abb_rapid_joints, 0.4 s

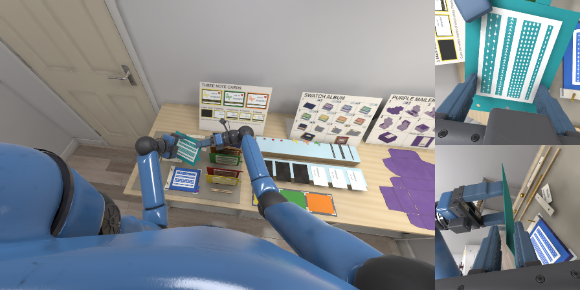R joints -22 25 69 70 -83 156, 497 182 205, -22 92 -33, 55 -16 -82, 22. L joints 23 -6 123 24 -89 -124, 482 285 182, 56 -21 -80, -77 23 -60, 87. Torso joints 748. Base. Head 11 57. Camera 99 15 860, 53 11 -84, 20 -98 0
T_ROB_R: MoveAbsJ [-22.4,24.8,68.5,70.1,-82.9,156.5], vmax, fine, tool0;
T_ROB_R: g_MoveTo 22.2;
T_ROB_L: MoveAbsJ [22.7,-5.7,123.3,24.2,-89.0,-124.1], vmax, fine, tool0;
T_ROB_L: g_MoveTo 86.8;
Set_torso [747.6];
Set_base [0.0,0.0,0.0];
Set_head [11.4,57.2];

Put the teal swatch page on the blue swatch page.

T_ROB_R: MoveAbsJ [-16.1,22.4,75.2,67.9,-90.3,151.0], vmax, fine, tool0;
T_ROB_L: MoveAbsJ [20.9,-6.0,121.3,18.8,-93.5,-118.5], vmax, fine, tool0;
T_ROB_L: g_MoveTo 69.8;
Set_base [0.0,-0.1,0.0];
Set_head [11.3,57.3];
